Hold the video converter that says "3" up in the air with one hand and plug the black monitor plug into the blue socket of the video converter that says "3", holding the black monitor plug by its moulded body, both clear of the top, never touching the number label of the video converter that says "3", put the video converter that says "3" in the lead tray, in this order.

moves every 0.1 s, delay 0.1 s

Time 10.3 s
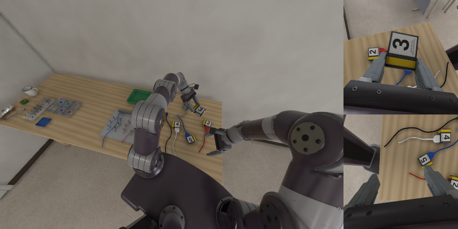C554 R549653309458590510501490600094e565543267 L542657375553571455435500424060e494586342

B500504499
B499510498
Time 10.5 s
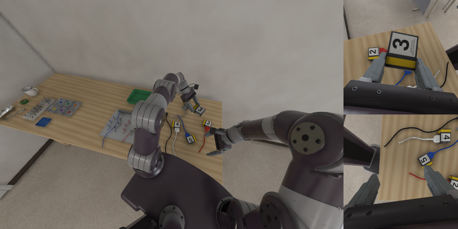C554 R549653309458590510501490600094e564543267 L541657375553571455435500424060e493586342

B497518497
B496526496
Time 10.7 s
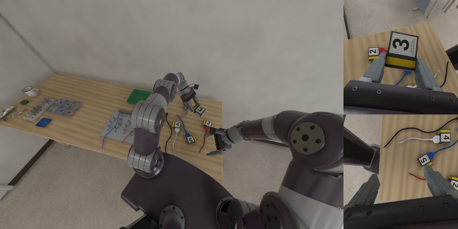C554 R549653309458590510501490599094e562543267 L541657375553572455435500424060e491586342

B496534495
B495540493
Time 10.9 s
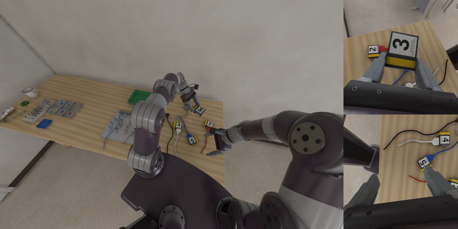C554 R549653309458590510501490599094e562543268 L541657375553572455435500424060e491586343

B494547492
B494553491
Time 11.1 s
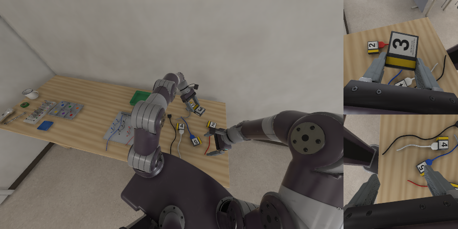C554 R549653309458590510501490599094e562543268 L541657375553572455435500424060e491586343

B494558491
B493562490
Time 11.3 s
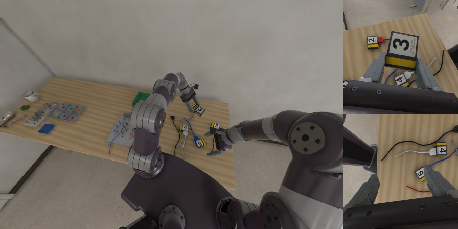C554 R549653309458590510501490599094e561543268 L541657375553572455435500424060e490586343

B492565489
B492569488
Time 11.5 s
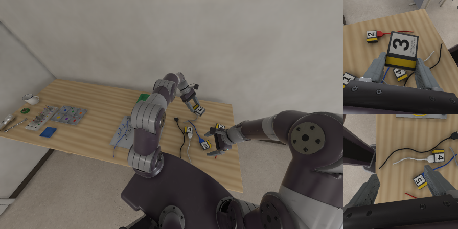C554 R549653309458590510501490600094e561543268 L541657375553572455435500424060e490586343

B491572488
B491573488
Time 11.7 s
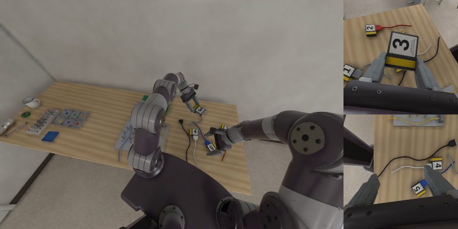C554 R549653309458590510501490599094e561543268 L541657375553572455435500424060e490586343

B491573488
B492573488
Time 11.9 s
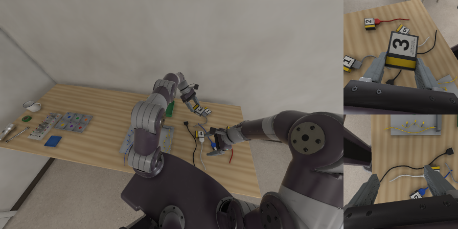C554 R549653309458590510501490600094e561543268 L541657375553572455435500424060e490586343

B492572488
B492569488
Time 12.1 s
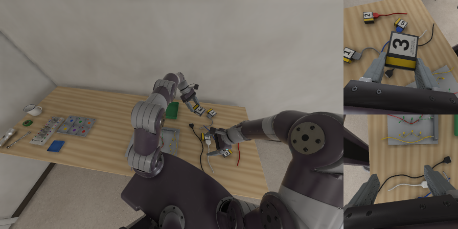C554 R549653309458590510501490600094e562543268 L541657375553571455435500424060e491586343

B492566489
B492563490
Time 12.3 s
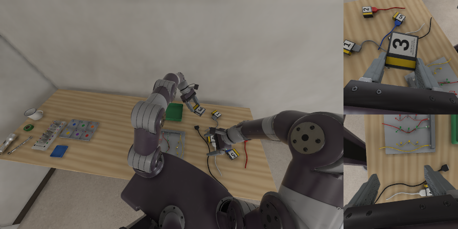C554 R550653309459590509501490600094e562543267 L542657375553571455435500424060e491586343

B493559490
B494553491
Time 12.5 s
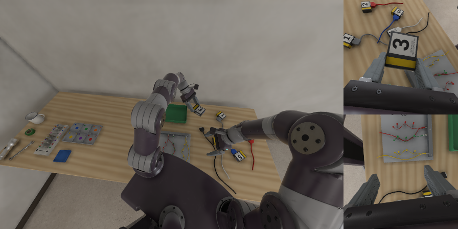C554 R550653309458590509501490600094e563543267 L542657375553571455435500424060e492586343

B494547492
B495541494
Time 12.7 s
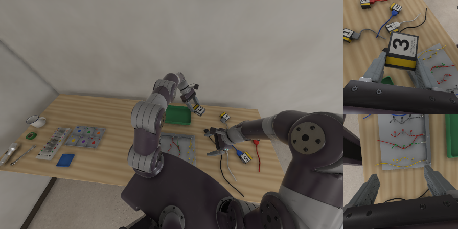C554 R550653309459591509501490600094e564543267 L542657375553571455435500424060e493586342

B496534494
B497527495
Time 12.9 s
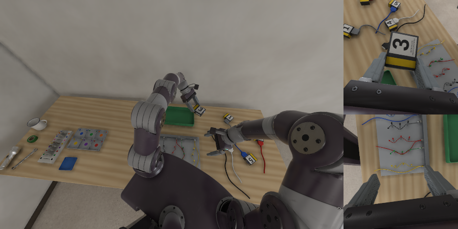C554 R550653309458590509501490600094e564543267 L542657375553571455435500424060e493586342

B497519497
B498512498
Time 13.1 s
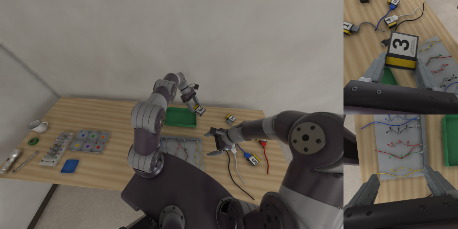C554 R550653309459591509501490600094e565543266 L542657375553571455435500424060e494586341

hold
hold
